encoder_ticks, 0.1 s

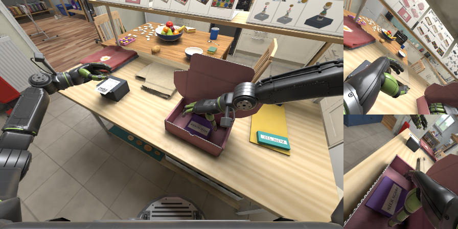R joints -56 141 35 118 91 -12 12, 432 -115 851, 2 2 -100, 52 86 3, 96, tips 15 -25 116, 21 119 117, 5 118 119, -13 116 116, -28 114 95. L joints 45 47 -22 66 123 -61 13, 600 284 983, -2 -99 -17, -100 2 0, 42, tips 15 -18 124, 24 -75 125, 6 -76 125, -10 -40 66, -22 -39 59. Torso joints 338. Base. Head 0 50. Camera 100 1 1302, 64 0 -77, 0 -100 0
1413,3648,2441,3393,3089,1906,2184,96,15,-25,116,21,119,117,5,118,119,-13,116,116,-28,114,95,2559,2578,1800,2795,3447,1356,2197,42,15,-18,124,24,-75,125,6,-76,125,-10,-40,66,-22,-39,59,338,0,0,2048,2048,2617

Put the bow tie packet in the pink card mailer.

1470,3582,2502,3418,3231,1799,2063,96,17,-24,117,21,117,117,4,117,118,-13,117,115,-28,114,95,2559,2578,1800,2795,3447,1356,2196,42,15,-18,124,24,-74,125,6,-76,125,-10,-39,66,-21,-39,59,339,0,0,2048,2047,2617
